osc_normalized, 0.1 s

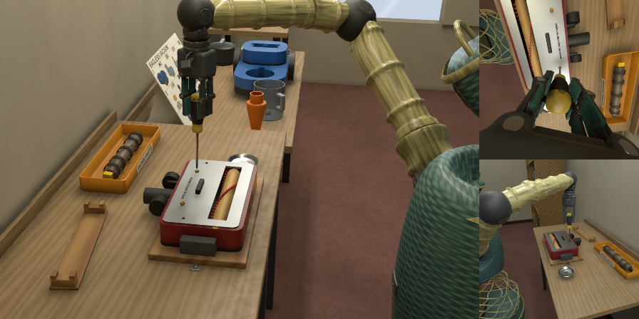R 675 -287 212, 0 0 -100, 89 -45 0, 31. Camera 432 1051 744, 9 -89 -44, -99 -11 2

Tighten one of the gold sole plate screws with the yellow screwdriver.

[0.001, -0.010, 0.002, -0.001, -0.006, 0.323, 0.62]
